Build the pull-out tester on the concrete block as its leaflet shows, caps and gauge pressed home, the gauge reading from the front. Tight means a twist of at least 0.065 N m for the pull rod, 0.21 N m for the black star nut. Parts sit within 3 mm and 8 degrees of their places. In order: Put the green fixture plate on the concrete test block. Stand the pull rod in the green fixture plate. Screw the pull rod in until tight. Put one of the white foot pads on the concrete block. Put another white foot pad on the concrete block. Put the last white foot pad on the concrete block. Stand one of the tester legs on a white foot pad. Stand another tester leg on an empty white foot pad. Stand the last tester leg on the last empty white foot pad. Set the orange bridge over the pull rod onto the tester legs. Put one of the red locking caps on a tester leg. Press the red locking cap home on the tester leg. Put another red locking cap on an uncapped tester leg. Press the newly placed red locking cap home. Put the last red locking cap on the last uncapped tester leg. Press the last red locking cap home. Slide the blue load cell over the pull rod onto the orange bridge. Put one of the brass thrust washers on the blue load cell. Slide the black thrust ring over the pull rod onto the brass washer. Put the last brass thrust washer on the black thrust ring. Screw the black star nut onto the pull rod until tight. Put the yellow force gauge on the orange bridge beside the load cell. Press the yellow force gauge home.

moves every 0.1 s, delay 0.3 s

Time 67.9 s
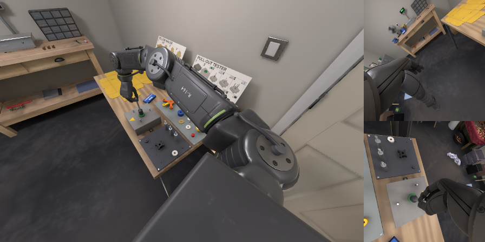C549 R443600383522589540458546421000t514535603i520545604m504539601r492534549l482534544e496538338 L388559268500600500575500433081t513510603i518411604m503410605r489410602l476412586e401514176 E452549

R498501502500571501500t500507498i499497499m500503502
R499501503500572501500t500506498i499498499m500504502
R499501503501572501500t499506498i499497499m500503502r499501500e512496506
R500500503501572501500t499505499i499498500
R501500503501571501500
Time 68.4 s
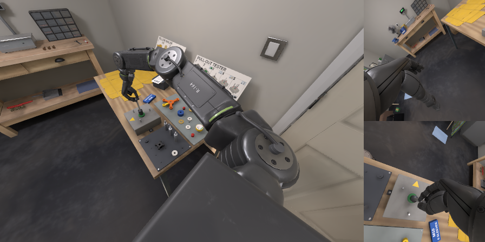C549 R443600383546589502411546495000t514533604i520546604m504539601r492535547l482535543e502538341 L388559268500600500575500433081t513510603i518411604m503410605r489410602l476412586e400514176 E452549

R502500503500571501500t499504499i499499500m501504503r500500501l500500501
R503501503500572501500t499503499e505498502
R503501502500572500500t499502499i499500500m501505503r500499502l501499502
R503501501501572500500t499501499r500499502l501499502
R504501500501571500500r500499503l501499502
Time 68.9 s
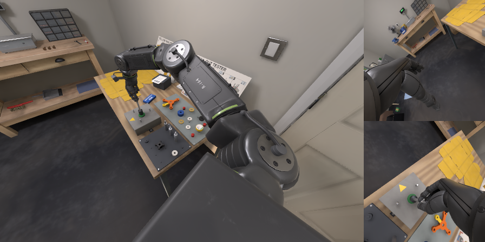C549 R443600382526589462450546574000t514532604i520546605m504540602r491536548l482535543e507535343 L388559269500600500575500433081t513510603i518411604m503410605r489410602l476412586e400514177 E452549

R504501500501571500500m501506503l500500502e492495496
R504501499500572500500t500501500i499500500l500500501e488495494
R504501498500572500500t499500500i499501500m501507503r500500502l500500501
R503501498500571500500t500496500i500505500m501511503l501499502
R503501498500555499500t500493500i500507500m501514503
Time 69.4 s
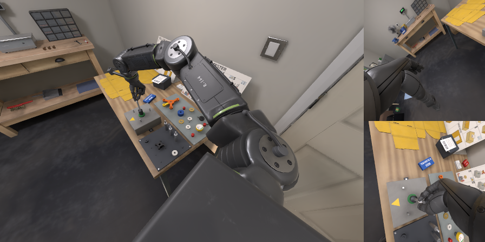C549 R443600382480589459537546581000t513531604i520546605m505540602r491535551l482534546e506532342 L388559269500600500575500433081t513510603i518411604m503410605r489410602l476412586e400514177 E452549

R503501500500533499500t500493500i500507500m501515503r500500502l500499502
Ri499505500m500513503
R501500500i499502500l500500501
Rm500501500r500500501l500500501
Rm500498500
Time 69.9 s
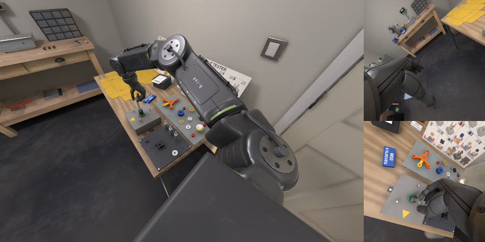C549 R443600383457589484584545531016t513525604i521554605m505554605r491535554l482532549e503533341 L388559268500600500575500433081t513510603i518411604m503410605r489410602l476412586e401514176 E452549

Rr500499501
hold
R501500500500493500500
R502500502500472500500
R501499503500450500500e506501503
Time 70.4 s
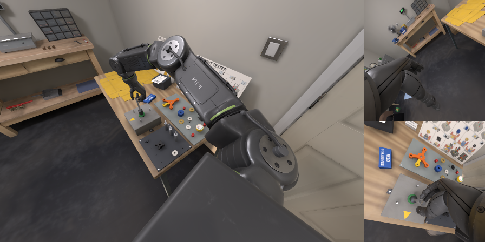C549 R443601383457589485584545529019t513524604i520555605m505555605r492534555l482532550e503533340 L388559268500600500575500433081t513510603i518411604m503410605r489410602l476412586e401514176 E452549

R500499503500435501500
R499499503500429500500
R497500502500427500500e505507502
R496499501500427500500
R496499499500427501500
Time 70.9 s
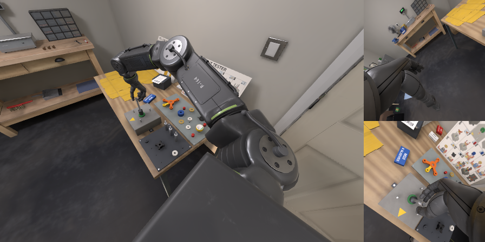C549 R443601383472589464555546570019t513524604i520555605m505555605r492534555l482532550e506533342 L388559268500600500575500433081t513510603i518411604m503410605r489410602l476412586e401514176 E452549

R496499498501427501500
R497500497501427501500e496511500
R497499496501427500500
R498499495500427500500
R498499494500426500500
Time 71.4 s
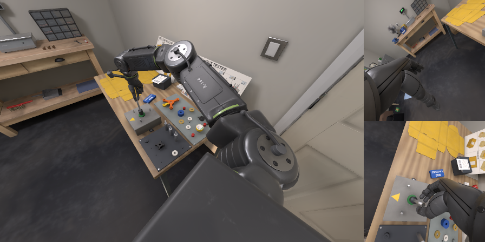C549 R442601383518589458465546582019t513524604i520555605m505555605r492534555l482532550e507537343 L388559268500600500575500433081t513510603i518411604m503410605r489410602l476412586e401514176 E452549

R500500494500426500500
R501500494500426500500e485513493
R503500494500427501500e485509493 Le498502502
R504499494500427501500e485505493
R505500494500427500500e484499491
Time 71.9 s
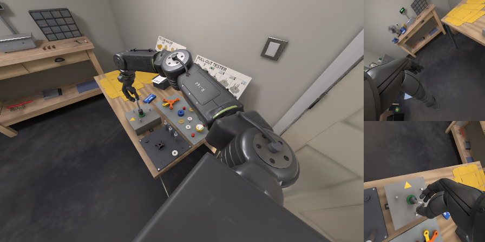C549 R442601383545589496411546508019t513524604i520555605m505555605r492534555l482532550e503543342 L388559268500600500575500433081t513510603i518411604m503410605r489410602l476412586e401514176 E452549

R504499494500427500500t500503500i500497500m500496500e481490488
R505499495500427500500t500504500i500496500m500495500e483484487
R506498497500427500500i500496500m500495500e483482486
R508498498501427500500t500503500i500496500m500495500e490481491
R508498498501434501500t500498500i500496500e496483496
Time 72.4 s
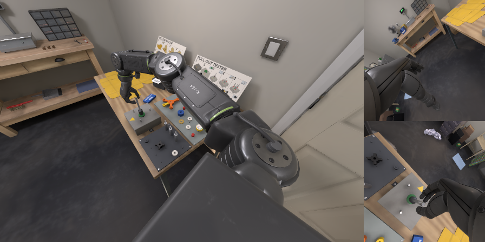C549 R442601382525589538450545426016t513525604i520554605m505553606r492534555l482532550e498540339 L388559268500600500575500433081t513510603i518411604m503410605r489410602l476412586e400515176 E452549

R506499498500455500500t500505498i500498499m500497498
R504499498500477500500t501517494i499493497m500492496r500500498l501501498
Rt503529487i498488495m499487493
R501499499500505500500t504532484i498486494m499486492r500500497
R500500499499527500500m499490494l501500498
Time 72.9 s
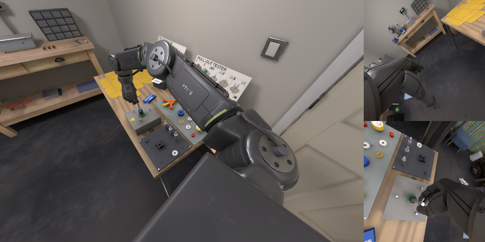C549 R443600382486589544527546415007t513528604i520548605m505546604r492534555l482532550e496533337 L388559268500600500575500433081t513510603i518411604m503410605r489410602l476412586e400515176 E452549

R498500498499549500500t504529484m500494496r500500498
R497500497499563500500t503526486i496492496m500495498r500500498l500500498
R498500498500569500500t502521490i496495498m499497500r500500498l500500498e501517505
R497500498500571500500t502516493i497497499m500500501r500500498e508517507
R496501499500571500500t502511496i498497500m501502502r500500498l500500498
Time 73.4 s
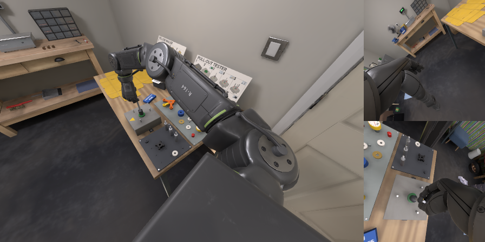C549 R443600382499589546500546411000t513535602i522542602m505537600r492534552l483533547e495536336 L388559268500600500575500433081t513510603i518411604m503410605r489410602l476412586e401515176 E452549

R496501500500571501500t501507498i499499500m501504502r500501498
R497501501500571501500t501504499i499500500m501505503l500501499e512502508
R497501502500571501500t500502499i500501500m501506503r500501499
R498501502500571501500t500501499i500502500r500501499l500501500
R498501503501571501500t499500500m501507504r500501500e514496506
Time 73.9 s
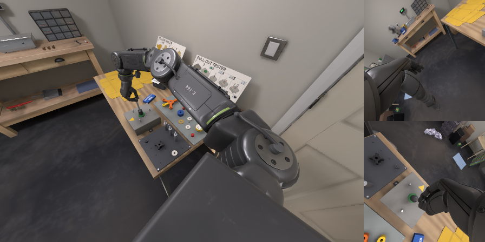C549 R443600383539589524425546453000t513534603i520544604m505537601r492534549l482533544e499539340 L388559268500600500575500433081t513510603i518411604m503410605r489410602l476412586e400515176 E452549

R499501503501572501500t499501500r500500501l500500501
R500500503501572501500t500506498i499499500m500504502
R501500503501571501500t500509497i499498500m500503502r500501500
R501501503500571501500t500507497i499499500m500504502r500501499l500501499e506497502
R502500503500571501500t500507498i499499500
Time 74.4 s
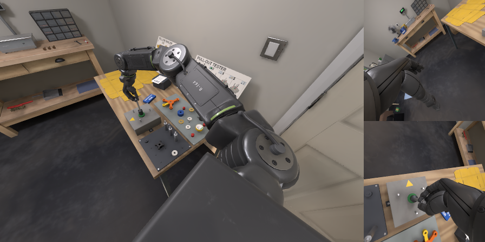C549 R443601383541589479421546540000t514533603i520544604m505537601r492535549l482534544e505537343 L388559269500600500575500433081t513510603i518411604m503410605r489410602l476412586e400515177 E452549

R503500503500571500500t500505499i499500500r499501499
R503500502501571500500t500504499m501505503
R504501501501571500500t500503499i500501500
R504501501501571500500t500502499m501505503r500499500l500499500e491495495
R504501500500572500500t499498500i500504501m501509504r500500501l500500501e488497494
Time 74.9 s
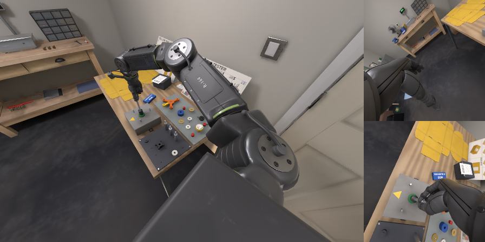C548 R443600382504589454492546588000t513534604i520544604m504538601r491536548l481535543e507534343 L388559269500600500575500433081t513510603i518411604m503410605r489410602l476412586e400515177 E452549

R504501500500565499500t499493501i500508501m501514504r500498505l501498504e486499493
R504501500500544499500t499491501i500510501m501517504r500498507l501498506e490502496
R504501501500523499500i500510501m501517504
Ri500510501m501517504
Rt500498500i499510502m501518504r500500501
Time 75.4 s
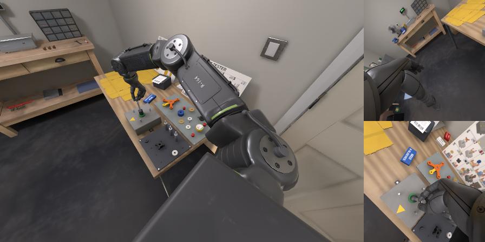C548 R442600382464589472569546555002t513530604i520547604m505541602r491535551l482534546e504532341 L388559269500600500575500433081t513510603i518411604m503410605r489410602l476412586e400515177 E452549

Ri499510502m501519505
Ri499503501m501509502
Ri500498500m500497500
Ri500496500m500493499
R500499498m500493499
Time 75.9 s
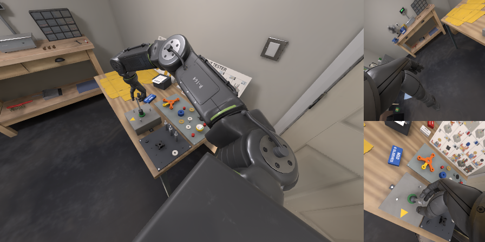C549 R443601383461589476576545546025t512524604i520559606m506563606r491534555l482533550e504532340 L388559268500600500575500433081t513510603i518411604m503410605r489410602l476412586e400515176 E452549

hold
R500500498
hold
hold
hold
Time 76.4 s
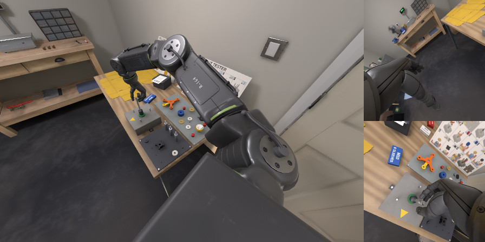C549 R443601383461589476576545546020t513523604i520555606m506556605r491534555l482533550e504532341 L388559268500600500575500433081t513510603i518411604m503410605r489410602l476412586e400515176 E452549

hold
hold
R501499501500478500500
R501499503500456500500
R500499504500440500500e506504503
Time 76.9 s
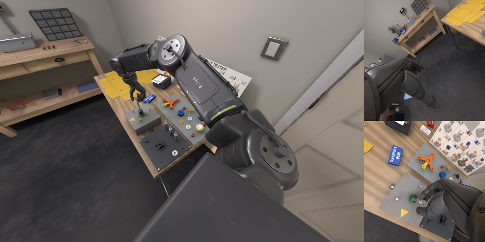C549 R443601382461589476576545546020t513523604i520555606m506555605r491534555l482533550e504532341 L388559268500600500575500433081t513510603i518411604m503410605r489410602l476412586e400515176 E452549

R499500503500435500500e505506503
R497500501500433501500
R496500499500433501500
R496499499501433501500
R497499498501433500500e497511501
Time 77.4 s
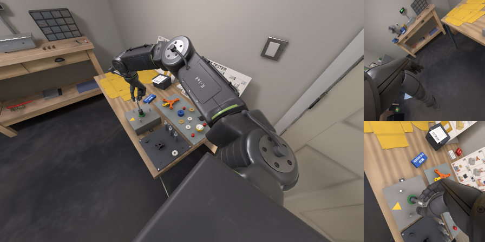C549 R443601383489589455522546586020t512523604i520555606m506555605r491534555l482533550e506534342 L388559268500600500575500433081t513510603i518411604m503410605r489410602l476412586e400515176 E452549

R497499497501433500500
R498499496500433500500
R498499495500432501500
R499500495500432500500e488512495
R500500495500433500500
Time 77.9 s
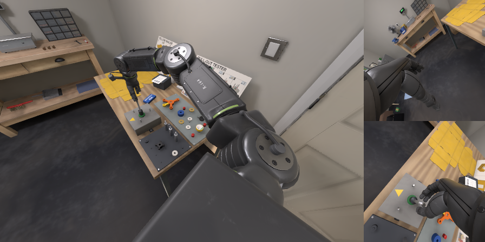C549 R442601382531589466440546566020t512523604i520555606m506555605r491534555l482533550e506539343 L388559268500600500575500433081t513510603i518411604m503410605r489410602l476412586e400515176 E452549

R501499494500433500500
R502499494500433500500
R503500494500432501500
R504500495500433500500e486505492
R504500495500433500500t500502500i500496500m500497500e485496490
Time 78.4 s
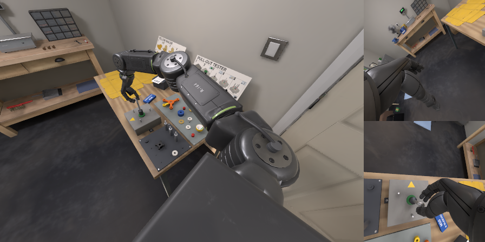C549 R442601382545589507412546486020t512523604i520555606m506555605r491534555l482533550e502543342 L388559268500600500575500433081t513510603i518411604m503410605r489410602l476412586e400515176 E452549

R505499495500433500500t500504500i500494500m500495500e483486489
R505498496500432500500t500504500i500493500m500495500e484482487
R506498497500433500500t500499500m500495500e485481487
R506498498500436500500t501508497i500496498m499497498e489484489
R506499498500455500500t502521493i498490496m499491496r500500498l500500498e494490494
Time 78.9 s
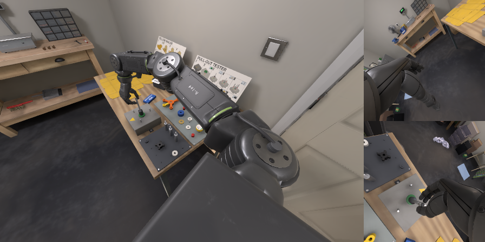C549 R442601382519589541463546419013t513525605i520550606m506551605r491534555l482533550e497540338 L388559268500600500575500433081t513510603i518411604m503410605r489410602l476412586e400515176 E452549

R504499499500476500500t504532486i497484493m499487493l501500498
R503499498t503529486r500500498
R502499498500502500500t505529485i496483492m499493496r500500498l501501498
R500500498500523500500t506526487m499497498r500500498
R498499498500545500500t506522489i495489495m500498499r500500498l500500498e498515502
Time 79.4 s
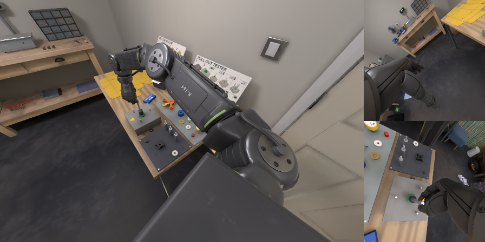C549 R443601382492589545515546412000t510532603i521547605m505539600r491534553l482533548e495535336 L388559268500600500575500433081t513510603i518411604m503410605r489410602l476412586e401515176 E452549

R498499498500562500500t507516492i495495497m502499499r500500498l500500498
R498499499500569500500t507515495i495495498m501497500r500500498e507517506
R497500499500572501500t507513496i497492497m500497500r500501498l500501498
R497500500500573501500t507512496i497493498m500498500r500501498
R498500501501573501500t506509497i498494498m501500500r500501498e512502509
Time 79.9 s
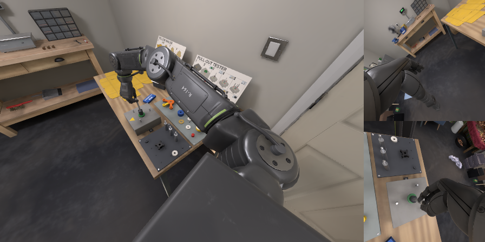C549 R443601382519589541463546419000t507534602i521545604m505542602r492534550l482533545e495538337 L388559268500600500575500433081t513510603i518411604m503410605r489410602l476412586e400515176 E452549

R499500502500573501500t506507498i498496499m500502501l500501499
R499500502501572501500t506504499i499497499m500503501r500501499
R500500501501572501500t505503500m500504502r500501500
R501500501501572501500t505502500i499498499r500500501l501499501e512496507
R501500501500572501500t505502500m501504502r500500502l501499502
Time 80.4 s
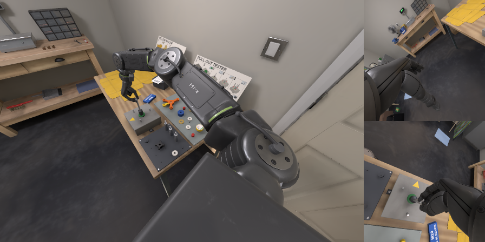C549 R443601382546589504412546491000t508532603i520545605m505542603r492535548l482535543e501539340 L388559268500600500575500433081t513510603i518411604m503410605r489410602l476412586e400515176 E452549

R502500501500573501500t503502500r500499503l500499503
R502500501501573501500t502501500i499498500r500499503e507498503
R503500500501573500500l500499502
R503501499501572500500r500500502
R503501498500572500500i499498499l501500502e495494497
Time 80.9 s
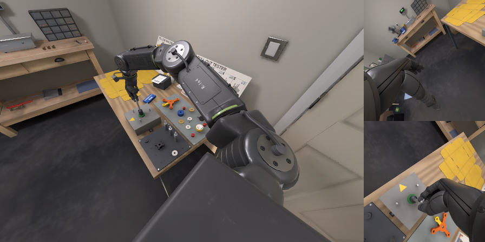C549 R443601382527589463448546572002t511530604i521546606m505543603r492535551l482534546e506535342 L388559268500600500575500433081t513510603i518411604m503410605r489410602l476412586e400515176 E452549

R503501498500572500500t501502500i499497499
R502501497500572500500t501500500i499500499m500505502r500500501
R502501497501568500500t501496500i500505500m500509502r500500502l500500501e488497494
R501501497501549500500t501493500i500508500m501511502r500499502l500500501
R501501499501527500500t500494500i500508500m501511502r500500502l500500501
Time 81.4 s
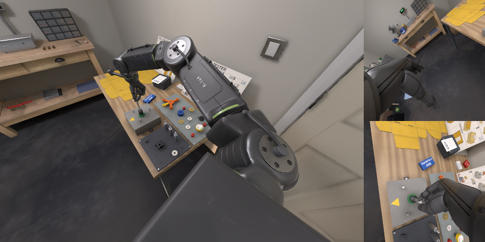C549 R443601382481589458536546581002t512531605i521547606m505544603r492534553l482533548e506533342 L388559268500600500575500433081t513510603i518411604m503410605r489410602l476412586e400515176 E452549

R501501500500511500500i499506499m501509502r500500501l500500501
Rm501507502
Ri499500500m500503501
Rm500499500
hold
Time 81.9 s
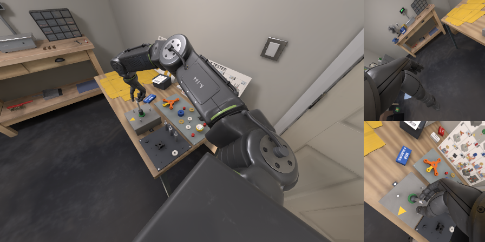C549 R443601382466589470567545558020t513524604i520556605m506557606r492534555l482533549e504532341 L388559268500600500575500433081t513510603i518411604m503410605r489410602l476412586e400515176 E452549

Ri500499500m500498499
hold
Rm500499500
R503499500
R503499500
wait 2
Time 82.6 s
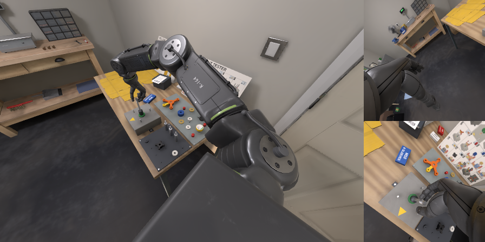C549 R443601382466589470567545558019t513524604i520555605m506555605r492534555l482533550e505532341 L388559268500600500575500433081t513510603i518411604m503410605r489410602l476412586e400515176 E452549

hold
R501499501500478500500
R500499503500455500500
R499499503500438500500e504506503
R498500502500433500500
R497500500501432500500
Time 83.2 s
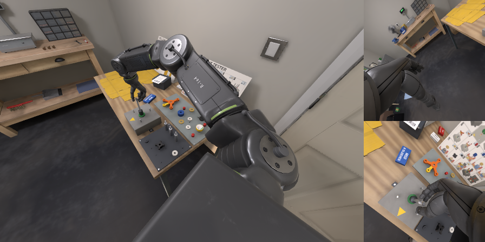C549 R443601383470589466560546566019t513524604i520555605m506555605r492534555l482533550e506533342 L388559268500600500575500433081t513510603i518411604m503410605r489410602l476412586e400515176 E452549

R496500499501432501500
R496499498500432501500e498513501
R497499497500431500500e494513499
R497499496500431500500
R498500495501431500500
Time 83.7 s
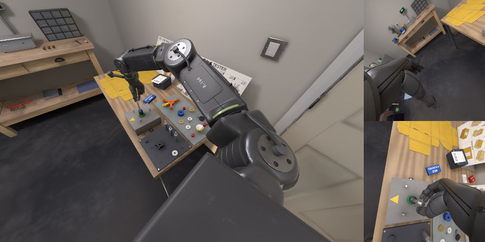C549 R443601383511589456479546586019t513524604i520555605m506555605r492534555l482533550e507537343 L388559268500600500575500433081t513510603i518411604m503410605r489410602l476412586e400515176 E452549

R499500495500432501500
R500500495500432501500e487512495
R501500494500432500500
R502499494501431500500
R503499494500431500500
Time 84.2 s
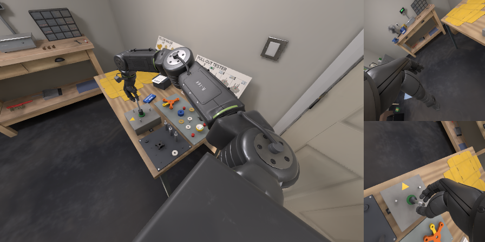C549 R442601383543589485416546528019t513524604i520555605m506555605r492534555l482533550e504542342 L388559268500600500575500433081t513510603i518411604m503410605r489410602l476412586e400514176 E452549

R504499495500431500500t500503500i500497500m500497500e486505492
R505500494500431500500t500505500i500495500m500495500e484494492
R505499495500431500500t500505500i500495500m500495500e485485488
R506499496500432500500t500505500i500495500m500495500e484483488
R506498497500435500500t500504499i500499499m500498499e485482488
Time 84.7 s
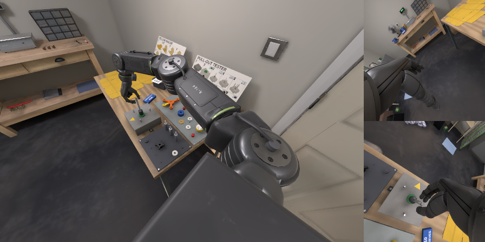C549 R443602382535589529431545444016t513525605i520554605m506554605r492534555l482533550e500544340 L388559268500600500575500433081t513510603i518411604m503410605r489410602l476412586e400515176 E452549

R505498498500454500500t501514495i499495498m499495497r500500498l500500499e489488491
R503498499500475500500t502524488i498490495m499490494l500500498
Rt503530484i498487494m499487493r500500497
R501499498500502500500i498487494l501500498
R500499498500524500500t503529484i497484493m500492496r500500498l501501498e500509501
